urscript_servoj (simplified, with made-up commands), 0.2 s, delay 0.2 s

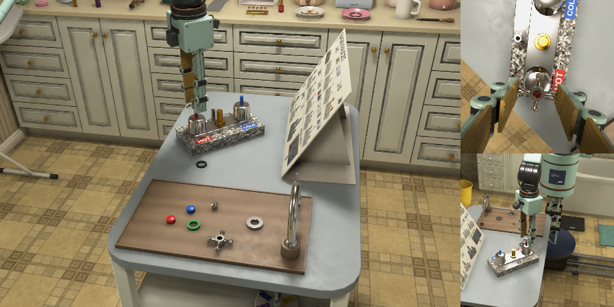R joints 5 58 73 0 48 43, 985 -78 146, 0 0 -100, -75 -66 0, 56. Torso joints 290. Base. Camera -140 -466 765, 80 21 -56, 23 -97 -3
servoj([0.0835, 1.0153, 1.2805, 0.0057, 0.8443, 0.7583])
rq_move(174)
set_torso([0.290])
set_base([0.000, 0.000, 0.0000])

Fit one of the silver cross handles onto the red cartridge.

servoj([0.0830, 1.0266, 1.2805, 0.0052, 0.8349, 0.7628])
rq_move(187)
set_base([0.000, 0.000, -0.0001])
